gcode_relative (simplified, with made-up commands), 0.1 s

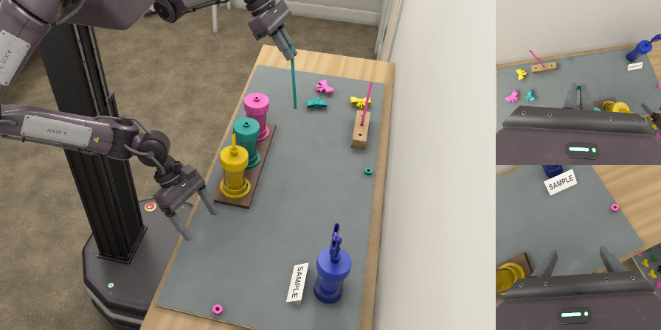R 333 -309 895, 53 -22 -82, -38 -93 1, 83. L 461 58 1148, 59 -17 -79, -27 -96 0, 6. Base. Camera 614 -995 1823, -17 69 -71, 97 24 1

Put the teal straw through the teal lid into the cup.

T2 G91 G1 X-19.2 Y-11.3 Z-0.2 A0.5 B0.9 C-1.7 S0.0
